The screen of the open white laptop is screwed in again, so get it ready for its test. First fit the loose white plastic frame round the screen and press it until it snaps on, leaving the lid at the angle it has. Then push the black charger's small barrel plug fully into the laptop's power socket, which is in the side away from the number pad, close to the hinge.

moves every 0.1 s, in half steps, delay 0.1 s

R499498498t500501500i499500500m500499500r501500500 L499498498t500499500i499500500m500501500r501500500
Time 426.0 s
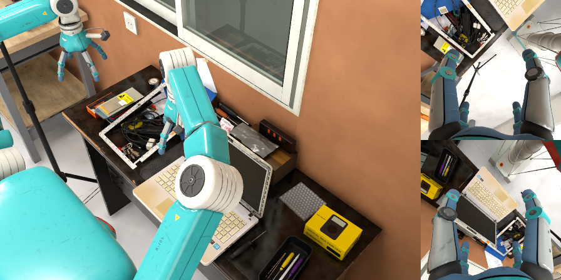C547 R483696431500600500431500572126t500427623i572500623m500572623r428500623e499657362 L404697501499600500569500427126t500573623i573500623m500427623r427500623e341663473

R506512491509500506500t500509500i491500500m500491500r509500500 L511518503502494499500t500491500i491500500m500509500r509500500
R516536480520498516500t500512500i488500500m500488500r512500500 L529550508502484496500t500488500i488500500m500512500r512500500e508518516
R524552471527496523500t500511500i489500500m500489500r511500500 L542568511503478493500t500489500i489500500m500511500r511500500e512522523
R524558471529496524500t500508499i490500499m500490499r510500499 L546574513503478493500t500492500i489500500m500511500r511500500e515522524
R521556470529498524500t500506500i490500500m500489500r510500500 L542574514503478493500t500494500i489500500m500511500r511500500
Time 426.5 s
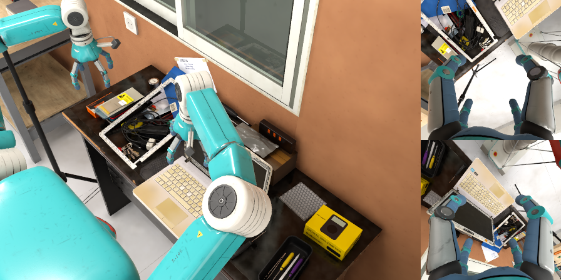C547 R487707427485597518431477569104t500441623i559500624m500559624r441500624e516661348 L413711504503600502578499438105t500559623i559500623m500441623r441500623e343666477

R521556470529498524500t500505500i489500500m500489500r511500500 L541574512503478493500t500495500i489500500m500511500r511500500
R523556469529496524500t500505500i488500500m500488500r512500500 L542574511503478493500t500495500i489500500m500511500r511500500
R523556469528496522500t500507500i489500500m500489500r511500500e555556425 L543574513503478493500t500494500i489500500m500511500r511500500
R522556472528498522500t500508500i489500500m500489500r511500500e546558426 L542574514503476493500t500492500i489500500m500511500r511500500
R522558472529498524500t500508500i488500500m500488500r512500500e541566427 L541574512504476491500t500491500i488500500m500512500r512500500e534520521
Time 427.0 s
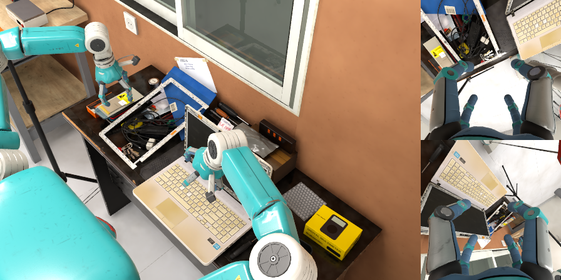C547 R493721420466585540437448558081t500449623i544500623m500544623r456500623e531673332 L423730507507600505589496454082t500551624i544500624m500456624r456500624e350669481

R522558472529496524500t500508500i488500500m500488500r512500500e536572430 L542572511505478492500t500491500i495500500m500505500r505500500e537524522
R522556472529496524500t500509500i488500500m500487500r512500500 L543572513503478493500t500492500i495500500m500505500r505500500e544518517
R522558472528496525500t500512500i494500500m500494500r506500500 L543572513503478493500i498500499m500502499r502500499
R522558472528496525500t500512500i494500500m500494500r506500500 L542572514503478493500t500489497i480500494m500520494r520500494
R523558473528498522500t500512500 L541574512503478493500t500496500i498500500m500502500r502500500
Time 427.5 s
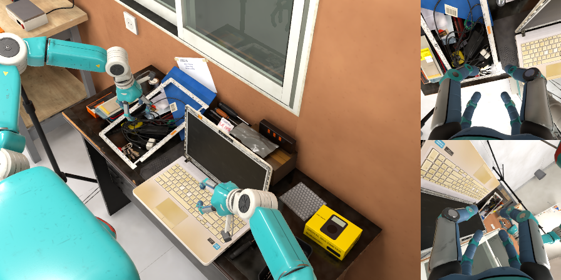C547 R499739412446558561453419536049t500466623i529500624m500529624r471500624e541699309 L437753512512599510597491476056t500538623i532500622m500468622r468500622e365675487

R523560473528498522500t500510497i482500494m500482494r518500494 L541574512503478493500t500492498i490500498m500510498r510500498
R522560472529496524500t500503500i498500500m500499500r502500500 L538572512503482493500t500500501i508500502m500492502r492500502
R524560471529496524500t500501500 L534570512503484493500i506500501m500494501r494500501
R522562472529498524500i507500502m500507502r493500502 L526564512502488496500e546528506
R521560473528498522500e464628466 L518558510501492497500
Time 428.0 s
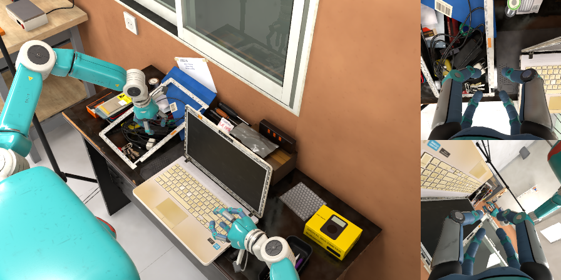C547 R506756405435526571473404510038t500473623i524500623m500525623r476500623e538728296 L447774515514598514599487492053t500534623i533500623m500467623r467500623e379684490

R522562472531498523500e450638473 L513554509
R524562471529498524500e442630482 L510554508502498499500
R517546478521500518500e452592492 L506540506
R505520490509500506500 L501516502
R498500497503500501500
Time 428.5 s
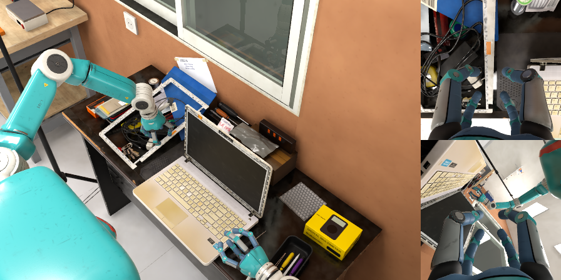C547 R510768400432500573489401490039t500474623i526500623m500526623r474500623e527754292 L449786517514598515599486494055t500534623i534500623m500466623r466500623e385690491

R497496499
hold
hold
L497496499
R497496499 L497494499
hold
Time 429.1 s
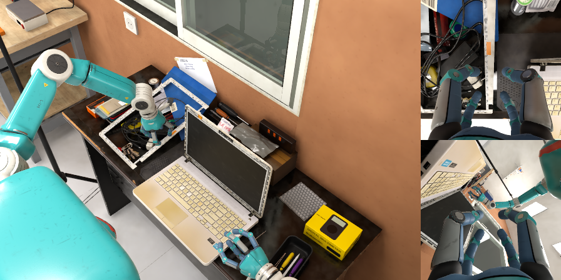C547 R510768400432500573489401489039t500474623i526500623m500526623r474500623e527755292 L449786517515598515599486494055t500534623i534500623m500466623r466500623e385690491

R497496499
L499496498
hold
L497502499
L498524504
L499542506498502501500
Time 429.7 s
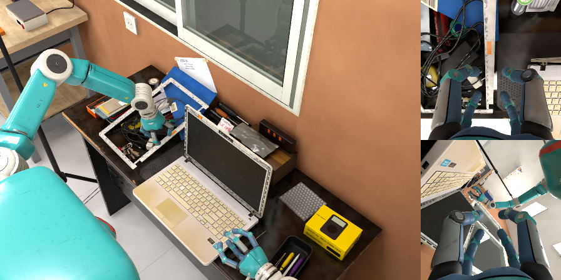C547 R510768400432500573489401489039t500474623i526500623m500526623r474500623e527755292 L449786517515598515599486494055t500534623i534500623m500466623r466500623e385690491

L499540506
L500530504
R499496498 L501522502
L501516502
hold
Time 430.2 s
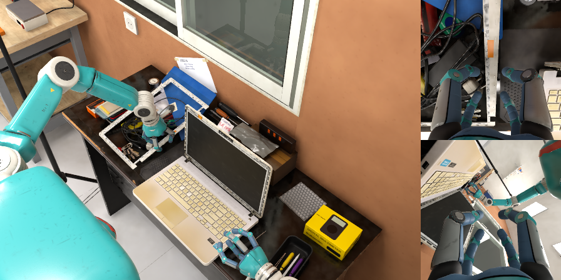C547 R510768400432500573489401489039t500474623i526500623m500526623r474500623e527755292 L449796518514598514599487493055t500534623i534500623m500466623r466500623e388697492

hold
Lt500499500
Lt500495500i496500500m500504500r504500500
hold
Lt500495500i496500500m500504500r504500500
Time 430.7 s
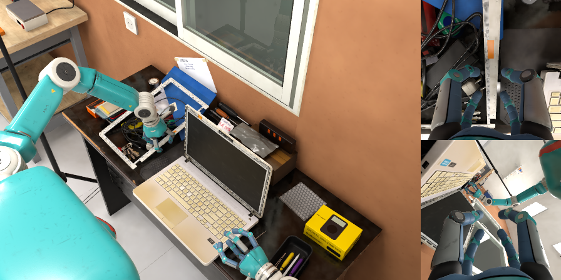C547 R510768400432500573489401489039t500474623i526500623m500526623r474500623e527755292 L449797519514598514599487493050t500532623i532500623m500468623r468500623e388698492

Lt500495500i496500500m500504500r504500500
Lt500495500i496500500m500504500r504500500
Lt500495500i496500500m500504500r504500500
Lt500495500i496500500m500504500r504500500
Lt500495500i496500500m500504500r504500500
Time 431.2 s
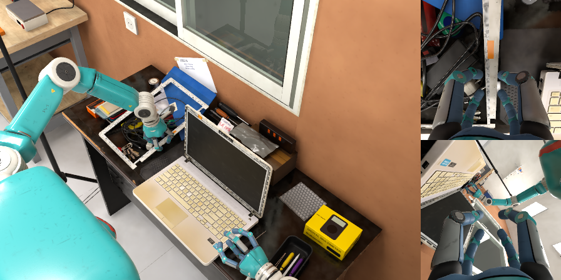C547 R510768400432500573489401489039t500474623i526500623m500526623r474500623e527755292 L449797519514598514599486493036t500523623i526500623m500474623r474500623e388698492

L499498498t500495500i496500500m500504500r504500500
Lt500495500i496500500m500504500r504500500
Lt500499500i496500500m500504500r504500500
Lt500501500i501500500m500499500r504500500
Li501500500m500499500r504500500
